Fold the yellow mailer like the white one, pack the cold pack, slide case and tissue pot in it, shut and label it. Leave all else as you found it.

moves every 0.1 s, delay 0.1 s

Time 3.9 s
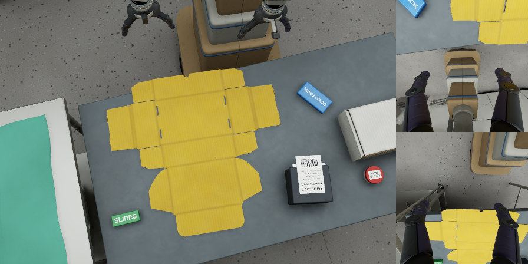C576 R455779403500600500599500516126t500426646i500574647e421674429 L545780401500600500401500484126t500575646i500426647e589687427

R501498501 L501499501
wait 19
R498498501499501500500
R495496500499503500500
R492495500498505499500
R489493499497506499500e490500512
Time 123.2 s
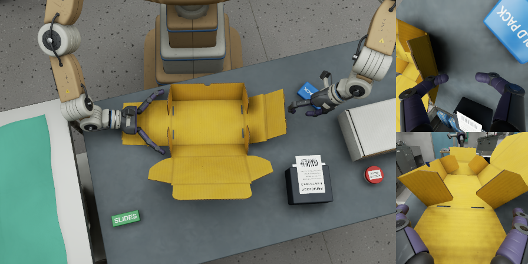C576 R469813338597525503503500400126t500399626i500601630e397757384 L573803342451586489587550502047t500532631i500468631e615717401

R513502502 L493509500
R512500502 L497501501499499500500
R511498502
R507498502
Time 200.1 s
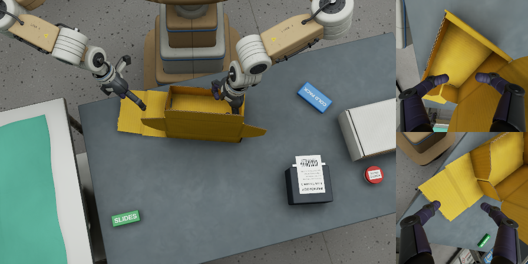C576 R442797349532592479575462446077t500450646i500543645e372731386 L511792344479598492543502410046t500532630i500469630e570706375

R486519497504507513500t500507495i500496493e520492484 L481526501498529503500
R486518497503507513500t500508492i500496494e523493484 L483532502498523503500
R488516498503506511500t500509489e520494487 L487532502498515502500
R491512499503505509500t500504494i500498497e518496489 L490528502499509501500
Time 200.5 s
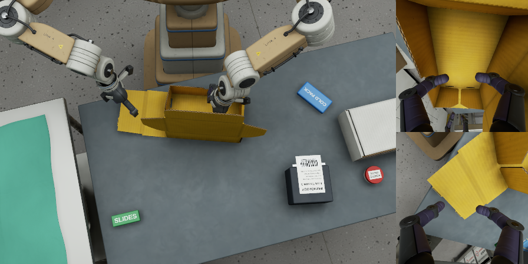C576 R435806347512598483574479436057t500459642i500533634e380727380 L502804344475597501502501400046t500532630i500469630e561713373

R495506499502503506500t500502496e512498493 L494518502499504501500
R498502500t500501497e507499496
Rt500503496 L501500502499500500500
Rt500503498i500499500
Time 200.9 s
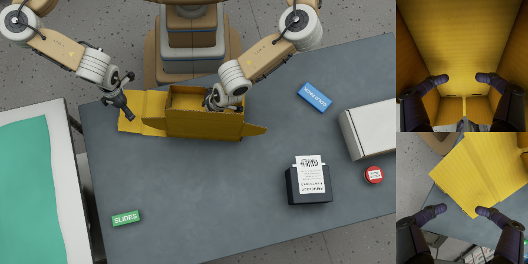C576 R431810346503599486572488432050t500465634i500531631e384726377 L499813345474596502493500400046t500532630i500469630e556719373

Rt500502502i500495499
Rt500500501i500501500
Rt500501498i500501500
L502498501
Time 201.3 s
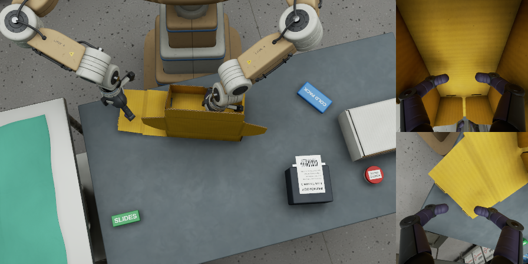C576 R432810346503599486572488432046t500467633i500530630e384726377 L499813345474597502493500400046t500532630i500469630e556719373

hold
hold
hold
R501499502 L501505502
Re501497499 L501511503
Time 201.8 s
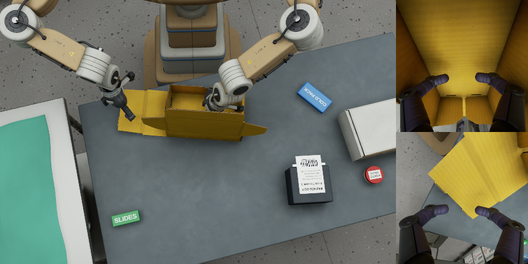C576 R432810346503599486572488432046t500468630i500531630e384726377 L499813345474597502493500400046t500532630i500469630e557719373

L501513503
Re503495498 L501512503500499500500
R502498502 L501509502
L501507502i500500501
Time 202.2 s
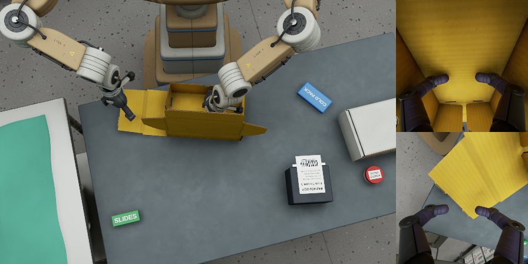C576 R432810347502599486572488432046t500468630i500531630e385724377 L499818345474597502493500400046t500532630i500469630e556722373

L502507502t500501501
hold
Lt500501502i500500503
Lt500501503i500500504
R501500501
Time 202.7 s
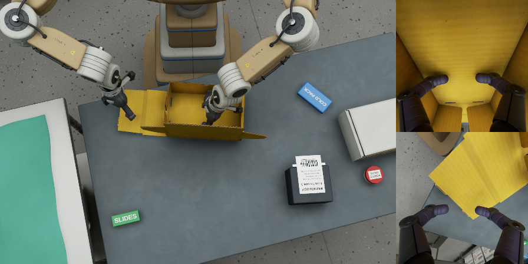C576 R432810347503599486572488432046t500468630i500531630e385724376 L499819345474596502493500400047t500532628i500468628e555723373

R501507499500499500500e502500499
R501515498e504501498 Lt500501503i500500504
R502516498499499500500e505504498 Li500500505
R502513499499499500500e504507499 Lt500501504
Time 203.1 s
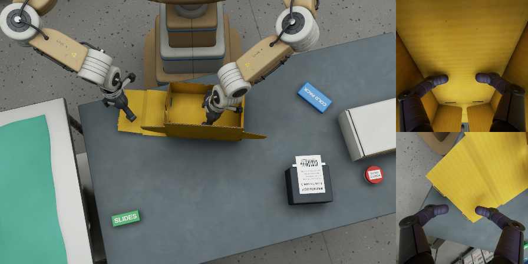C576 R432814346503599486573488432046t500468630i500531630e386724376 L499818345474597502493500400047t500532629i500468629e555723373

R503509500e504506499
R504505501
R506502501
R507501500
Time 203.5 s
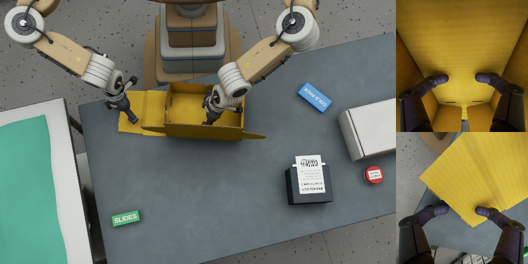C576 R433818346503599485573488433046t500468629i500531630e387726376 L499818345474597502493500400046t500531630i500468630e555722373

R505498500
R503495501 Lt500502503
R501494501t500500501
R499495501
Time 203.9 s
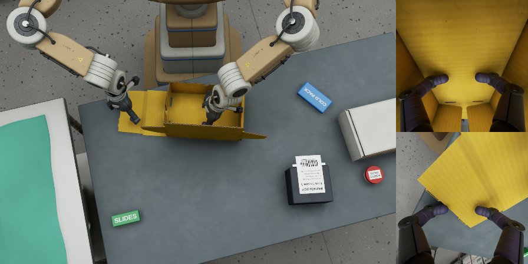C576 R434818346503599485573488433047t500467630i500531630e388726375 L499818345474597502493500400046t500531630i500468630e555722373

R497498501500500500500 Li500499505
R495500501t500501500
R497503501 Lt500503503
R500504501 Li500499504
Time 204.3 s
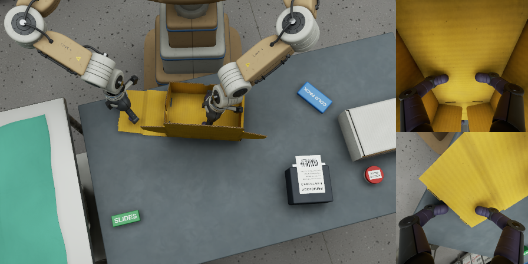C576 R433817346503599485574488433047t500468631i500531630e387726376 L499818345474596502493500400046t500531630i500469630e555722373

R504503500
R507501500 Lt500503502
R507497500
R505492501t500499501 Li500498504
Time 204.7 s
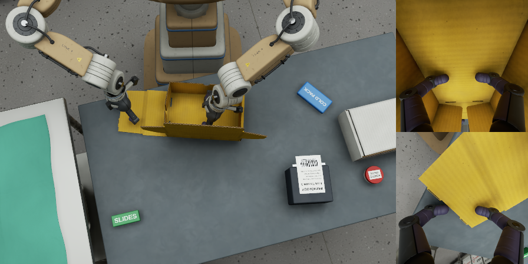C576 R434818346503599486574488433046t500468629i500531630e388726375 L499818345474597502493500400046t500532630i500469631e555722373

R504485501499500498500
R504480501500500497500
R504478501500500495500
R505479501500500495500t500502499
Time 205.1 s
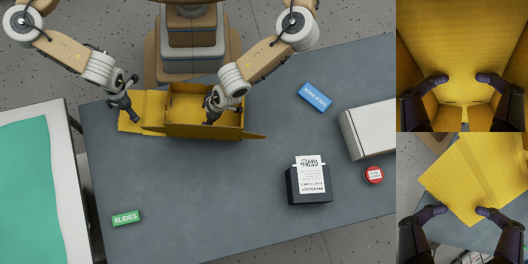C576 R435813346505599485573487433048t500466631i500531630e387724376 L499818345474597502493500400046t500532630i500469630e555722373

R504486501 Lt500502502
R503495501500500499500 Li500497504
Rt500502499
hold
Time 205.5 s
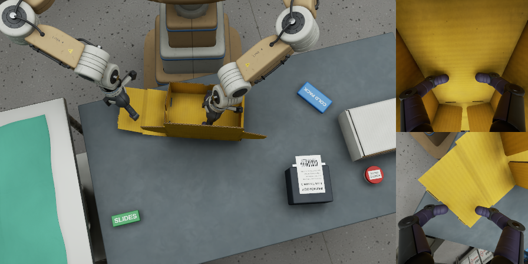C576 R436808346509598485573483434047t500467630i500531630e384722377 L499818345474597502493500400046t500532630i500469630e555722373

R502497500500501499500
R504490500499501495500 Lt500501502
R507482500499500490500
R511477500499500485500
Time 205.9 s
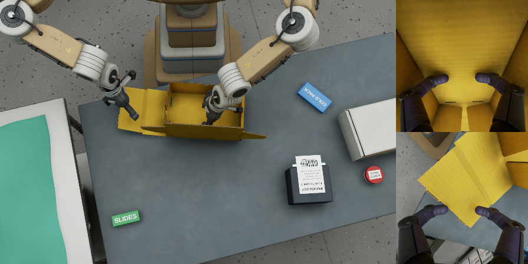C576 R436807346512598485572481433047t500467630i500531630e382721378 L499818345474596502493500400046t500532630i500468630e555722373

R513475500499500482500t500503500e476497516
R515476500499499482500e477499517
R516479501498497483500t500503501e480501516
R515485501496494486500 Lt500501502
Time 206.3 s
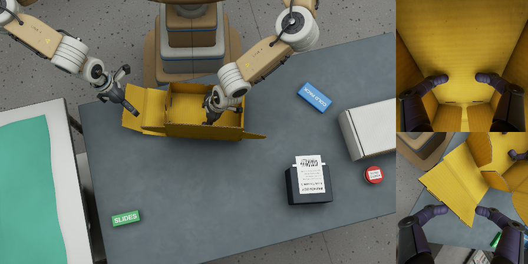C576 R442796346538591484565462435046t500468630i500531630e371720386 L499818345474597502493500400046t500531630i500468630e555723373

R515491502494490489500
R516498503493486492500t500501501
R516504504492485494500t500500501 Li500497505
R516510504491485496500 Lt500500502
